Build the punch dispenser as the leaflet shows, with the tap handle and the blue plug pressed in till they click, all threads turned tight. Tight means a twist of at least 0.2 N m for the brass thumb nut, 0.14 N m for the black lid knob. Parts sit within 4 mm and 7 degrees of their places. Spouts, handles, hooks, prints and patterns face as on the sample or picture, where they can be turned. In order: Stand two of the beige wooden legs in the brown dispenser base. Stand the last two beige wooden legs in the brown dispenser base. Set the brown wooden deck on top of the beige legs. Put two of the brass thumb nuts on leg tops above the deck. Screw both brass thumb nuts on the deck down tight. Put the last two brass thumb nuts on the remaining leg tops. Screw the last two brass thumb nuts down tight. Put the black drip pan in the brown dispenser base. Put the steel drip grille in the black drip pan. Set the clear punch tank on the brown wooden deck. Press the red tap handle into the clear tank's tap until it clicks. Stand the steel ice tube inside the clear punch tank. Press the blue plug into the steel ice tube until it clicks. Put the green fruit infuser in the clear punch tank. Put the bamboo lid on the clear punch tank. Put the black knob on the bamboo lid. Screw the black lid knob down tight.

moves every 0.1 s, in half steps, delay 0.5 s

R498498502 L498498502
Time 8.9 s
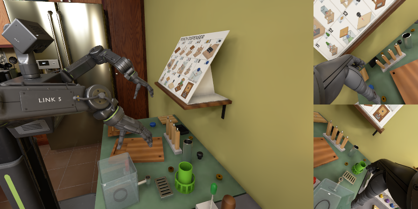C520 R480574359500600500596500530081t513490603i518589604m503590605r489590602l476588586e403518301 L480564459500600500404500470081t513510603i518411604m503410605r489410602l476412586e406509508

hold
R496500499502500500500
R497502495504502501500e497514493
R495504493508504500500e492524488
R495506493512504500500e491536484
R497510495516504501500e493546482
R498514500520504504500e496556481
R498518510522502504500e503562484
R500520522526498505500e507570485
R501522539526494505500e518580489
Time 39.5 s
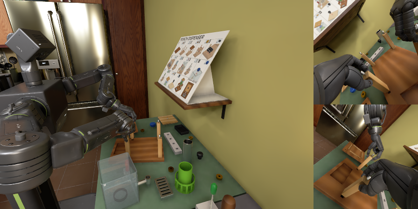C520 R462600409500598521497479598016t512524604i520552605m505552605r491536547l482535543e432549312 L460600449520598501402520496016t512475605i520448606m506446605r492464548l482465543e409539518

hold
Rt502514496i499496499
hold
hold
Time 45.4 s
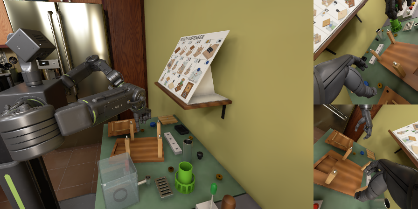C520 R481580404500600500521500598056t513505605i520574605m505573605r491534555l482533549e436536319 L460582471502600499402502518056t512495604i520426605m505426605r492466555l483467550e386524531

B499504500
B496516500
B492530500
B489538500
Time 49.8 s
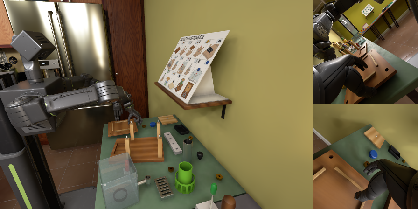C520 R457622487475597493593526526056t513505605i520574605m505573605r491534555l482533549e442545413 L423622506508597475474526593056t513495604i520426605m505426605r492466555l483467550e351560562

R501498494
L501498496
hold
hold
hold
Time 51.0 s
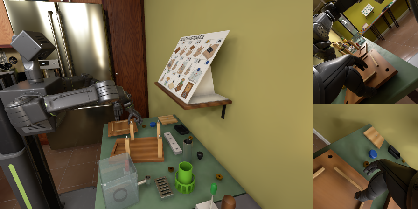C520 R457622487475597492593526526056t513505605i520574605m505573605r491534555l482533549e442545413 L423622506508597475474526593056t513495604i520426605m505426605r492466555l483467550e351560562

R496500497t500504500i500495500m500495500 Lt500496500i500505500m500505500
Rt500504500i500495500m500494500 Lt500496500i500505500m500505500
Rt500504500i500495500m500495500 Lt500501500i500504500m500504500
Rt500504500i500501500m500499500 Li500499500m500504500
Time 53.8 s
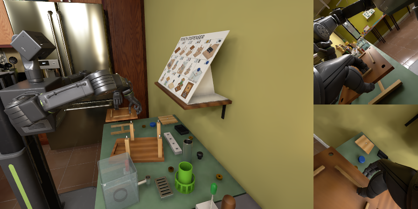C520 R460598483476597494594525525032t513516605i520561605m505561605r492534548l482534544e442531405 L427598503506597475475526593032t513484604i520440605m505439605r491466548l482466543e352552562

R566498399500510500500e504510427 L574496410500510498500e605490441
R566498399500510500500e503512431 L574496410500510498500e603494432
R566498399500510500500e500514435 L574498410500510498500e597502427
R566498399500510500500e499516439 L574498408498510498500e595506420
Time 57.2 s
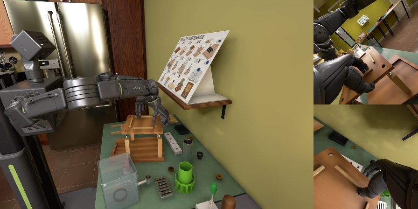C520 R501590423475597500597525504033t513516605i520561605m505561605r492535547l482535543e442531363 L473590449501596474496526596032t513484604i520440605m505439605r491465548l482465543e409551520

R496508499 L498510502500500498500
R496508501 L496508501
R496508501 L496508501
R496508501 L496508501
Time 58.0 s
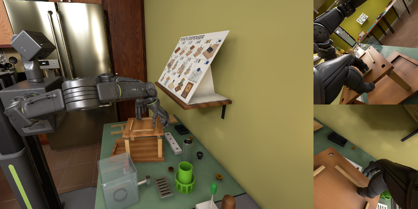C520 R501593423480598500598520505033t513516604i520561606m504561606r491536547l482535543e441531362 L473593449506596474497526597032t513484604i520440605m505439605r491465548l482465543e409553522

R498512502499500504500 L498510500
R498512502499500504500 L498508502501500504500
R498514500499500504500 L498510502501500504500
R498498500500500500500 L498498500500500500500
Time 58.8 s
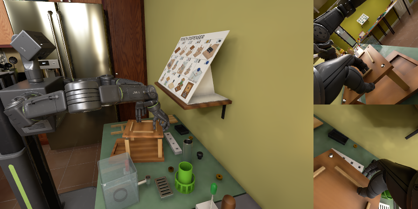C520 R501596423477597499597523505032t512516604i521561606m504561606r491536547l482535543e442533363 L473597449504596473496527596032t513484605i520440605m505440605r491465548l482465543e409556521

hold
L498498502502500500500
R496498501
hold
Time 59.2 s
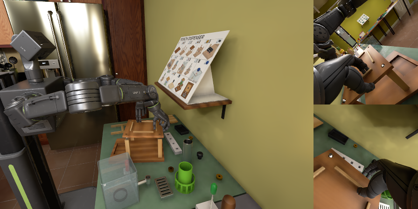C520 R502596423477597499597523505032t512516604i521561606m504561606r491536547l482535543e442534363 L473597449504596473496527596032t513484605i520440605m505440605r491465548l482465543e409556521

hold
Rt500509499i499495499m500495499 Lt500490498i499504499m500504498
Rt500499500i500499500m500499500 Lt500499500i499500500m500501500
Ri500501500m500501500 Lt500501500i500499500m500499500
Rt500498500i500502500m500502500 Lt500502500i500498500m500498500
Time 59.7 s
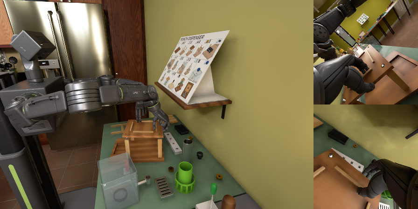C520 R501596423477597499597523505032t513516604i521561606m504561606r491536547l482535543e442534363 L473597449504596474496526596032t513484605i520440605m505440605r491465548l482465543e409556521

Rt500498500i500502500m500502500 Lt500502500i501497500m500498500
Rt500497500i500505500m500505500r500499501l500500501 Lt500503500i500496500m500495500r500500501l500500501
Rt500494500i500508499m500508499l501498502 L496500499t500505500i500493500m500492500r500502502
R498500500t500496500i500506499m501506499r500498505l500499504 Lr500501505l500502505
Rt500497500l500499503 Lr500500504l500501503
Lm500499500r500500503
R498498502498500502500l501500501 L498498502498500502500r500500502l500500501
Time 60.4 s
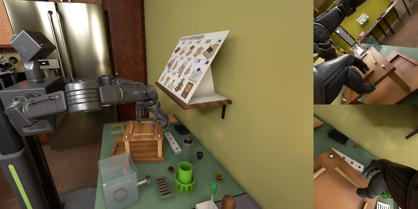C520 R501596423477597499597523505037t513514605i520563606m504563606r491536547l482535543e442533363 L473596449504596474496526596037t513487605i520438605m506438605r491465548l482465543e409555521

R498500502495500507500i499500500r500500502l501500501 L498500502495502505500
R498500502490500510500l501500501 L499500504492502509500r500500502l500500501
R498502502488500512500l500500501 L499500504490502510500l501500501
R498500502490500510500r500500502l500500501 L498500502492502509500r500500502l501500501
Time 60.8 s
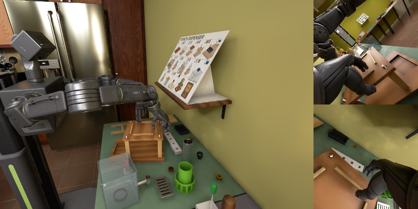C520 R501596423477597499597523505048t513509605i521570605m505570605r491534551l481533546e442534363 L473597449504596474496526596048t513491605i520431605m506430606r492466552l482467547e409556521

Rl500500501 L498500502495500505500l501500501
Rl500500501 Ll500500501
Rr500500501l500500501 Ll500500501
hold
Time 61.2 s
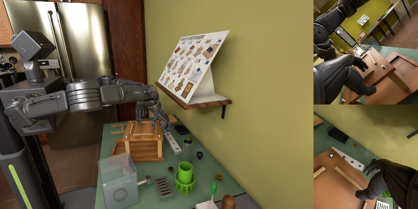C520 R501596423474597497596526504049t513509605i520570605m505570605r491534553l482533547e443534365 L473597449501596472496528596049t513492605i520431605m506430606r492466554l481467548e409557520

Rl501500501
Rt500503500i500497500m500497500 Lt500497500i500503501m500503500
Rt500505500i500495500m500495500 Lt500495500i500505501m500505500
Rm500495500 L496498499i500505500m500505500
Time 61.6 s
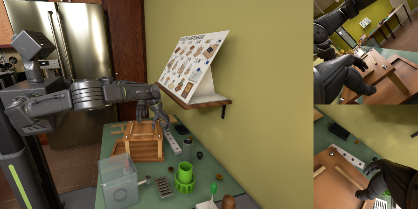C520 R501597423470595493595531503049t513509605i520570605m505570605r491534555l482533549e444534367 L473597449497595468495531595049t513492605i520431605m506430606r492466555l482467549e410558519

Rt500504500i500495500m500495500 Lt500495500i500505500m500506500
Rt500504500i500495500m500495500 Lt500496500i500506500m500506500
Rt500504500m500495500 Lt499496500i500505500m500506500
Rt500504500i500496500m500495500 Lt499501500i500506500m500506500
Rt500504500i500501500m500500499 Li500506500m500506500
Rt500504500m500501500 Li500506500m500501500
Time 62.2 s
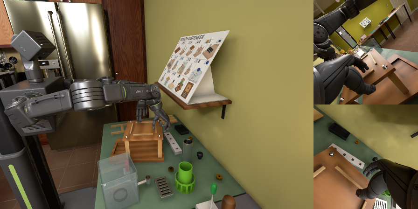C520 R501597423470595493595531503041t513512605i520566605m505566605r491534555l482533550e444534368 L473597449497595468495531595041t513488605i520435606m506434606r492466556l482467550e410558519

Rt500505500 Li500506500
Rt500505500 Li500507500
Rt500505500 Li500507500
Rt500504500 Lt500495500i499504499m500503499
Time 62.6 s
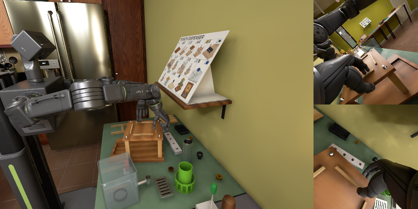C520 R501597423470595493595530503033t513516605i520562605m505562606r491534555l482533550e444534368 L473597449497595468495531595033t513486605i520441606m506440606r492466556l482467550e410558519

Rt500504500 Lt501488498i499506497m500506498r500500498l500500499
Rt500505500 Lt502481496i498509496m499509497l500500498
Lt502480496i498511496m499508497r500500497l501500498
Rt500506499 Li498513496m499510497l501500498
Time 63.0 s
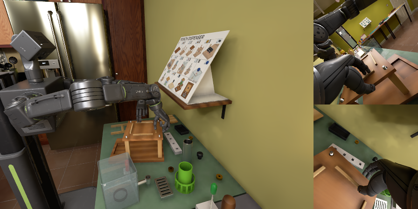C520 R501597423470595493595530503029t513522605i520564605m505563606r491534555l482533550e444534367 L473597449497595468495531595031t512487605i520446606m506442606r492466556l482467550e410558519

Rt500507499 Lr500500498l501499498
Rt500503499m500498499 Lr500500498l500500498
Rt501510497i500497500m500495499r500500499l500500499 Li498514495m500510496r500500498l500500498
Rr500500498l500500498 Lt502482496i498512496r500500498l500500498
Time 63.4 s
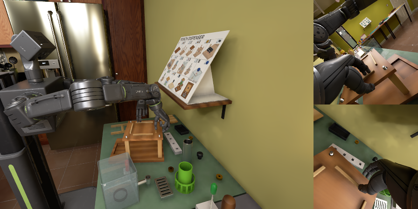C520 R501596423470595493595531503026t513524605i520564605m505563606r491534555l482533550e444534368 L473597449497595468495531595028t512485604i520446606m506443605r492466554l482467549e410558519

Ri500497500m500496499
Rr500500498l500500498 Lt501489497i500501500m500500501r500500498l500499498
Rt501506498i500498500r500501498 Lm500499501r500499498
Rt501505498m500497499l500500498
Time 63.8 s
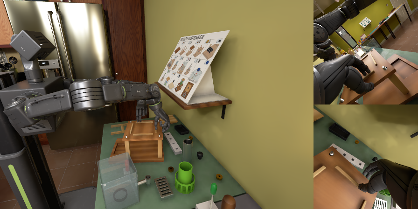C520 R501596423470595493595531503025t513526605i520564605m505562605r491534555l482533550e444534368 L473596449498595469495531595023t512481604i520447606m505444606r492466552l482466546e410558519

Rt500501500r500501498 Lr500499499l500499499
Lr500499499
R498498500l501500500 L496498499500500500500
hold
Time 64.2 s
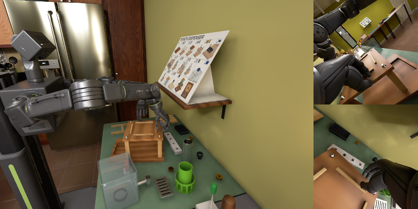C520 R501596424470595493595530503014t513534603i520561605m505560605r491534553l482533548e444534368 L473597450497595469494531595006t514474603i518458602m505453602r492466549l482466544e409558519

Rt500501500i500499500m500497500 Lr499499499
hold
Ri500499500
hold
R496496499 L498494498
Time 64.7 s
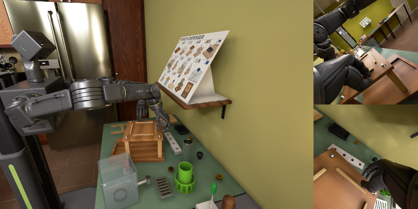C520 R502596423470595493595530503012t513536602i520560605m505560604r491535551l482533546e444534368 L473597450497595469494531595005t514473603i518458603m505452603r492465548l482465543e409558520

R496490499 L498488498
R496482499 L496480497
R496478499t500502499i500499499m500497499 L496476497t500490497i500503499m500505499
R496476499500500498500t500504499i500497499m500497499 L496476499500500498500i499506499m500506499
R496476499505500497500t499494502i500499500m500500501r500499504l500499504 L498476500505500497500t499507504i501495503m500497503r500502506l501502505
R496476499507500495500t499496503i500498501m500497501 L496476501507500495500t499504504i501499502m500499503r501502509l501503507
R496478499510500492500t499497502i500498501 L496476499510500492500t500502503i501501501m500500503
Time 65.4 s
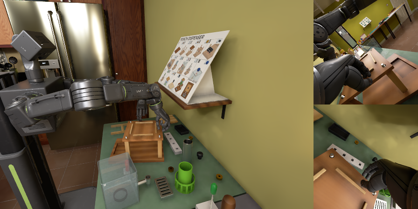C520 R502596423470595493595530503010t513536602i520559605m505559605r491535551l482533546e444534368 L473596450497595469494531595003t514470602i518458603m505452603r491464547l482465543e409558520

R496482499510500492500t500501501i500497500m500496500 L494480499510500492500t500496501m500504501r500500504
Rt500503500i500495500m500495500r500500501 Lt500494500m500505500
Ri500495500 L498494502t500494500
Rt500502500m500495500 Lt501493497i499504499m500504498r500500499
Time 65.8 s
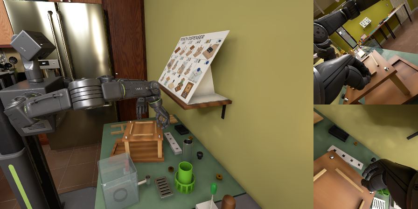C520 R501592423470595493595530503006t513538602i520557604m505555604r491534552l482533547e443532367 L473593450498595469495530595000t513466602i519458604m505456603r491465548l482465543e409556520

Ri500495500m500495500 L498498502t501486494i498507497m499507496r500500497l500499498
Ri500495500m500495500 Lt500494498i499503499m500503499l501500498
R496498499i500495500m500495500 Lt500496499m500502499
Ri500495500m500495500 Lr500500498l500500498
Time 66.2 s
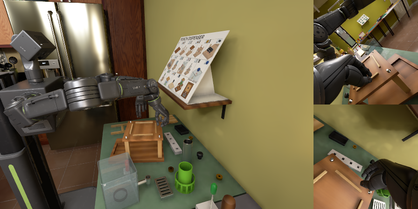C520 R501589423474597498597526505006t512535605i520554605m505552605r492534555l482532550e442532363 L472590450502597475496526597000t513467605i520458605m505457606r492466556l482468550e409553520

Ri500495500
Rt501508497i500497498m500497498r500500499l500501499 Lr500499498
Ri499497498m500497498r500500497l501500498 Ll500499499
Rt500505499i500499499m500499499
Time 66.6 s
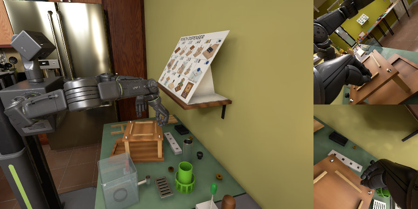C520 R501589423475597499597526505000t513537605i520549606m505546605r492534556l482532550e442532363 L473590450502597475496525597000t512464604i520459605m504459605r492466553l482467548e409552520

Rt500504499m500498499l500500498
Rr500501498
Ri499498499l500501499
Rl500501499 L498500502
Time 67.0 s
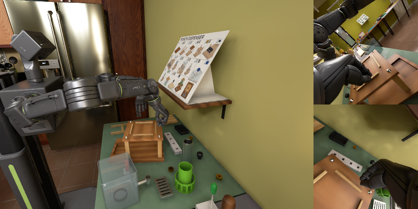C520 R501589423475597499597526505000t513536605i520544606m505543606r492534556l482532550e442532363 L473589450502597475496525597000t512465604i520458605m505459605r492466551l482467546e409552520

R498500502498500498500r500500499 L496504499498500498500
R498502502497500495500r500500499 L496508499497500495500
R496502501495500493500 L496512499495500495500
R496502499 L496512501495498495500
R496504499497500495500 L496512499497498495500
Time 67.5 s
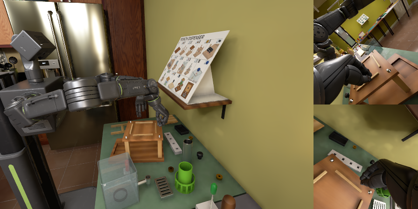C520 R501589423475597499597526505000t513537605i520545605m505544605r492534552l482533547e442532363 L473589450502597475496525597000t512465604i520458605m505459605r492465551l482466546e409552520

R498506500 L496512499
R498508502 L498512500498500498500
R498508502 L498510502
R495506503 L499506506500502500500
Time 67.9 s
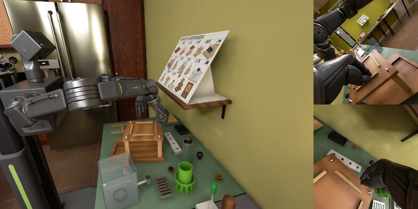C520 R501590423477597497597523504000t513537605i520545605m505544605r492534551l482534546e442531363 L473591450504596473496527596000t512465604i520458605m505459605r492465551l482466546e409554521

R495502503500502500500
R496502501 L497500504502502500500
R496502499502500500500 L498498502502502498500
R498502500504500499500 L496498499504500499500
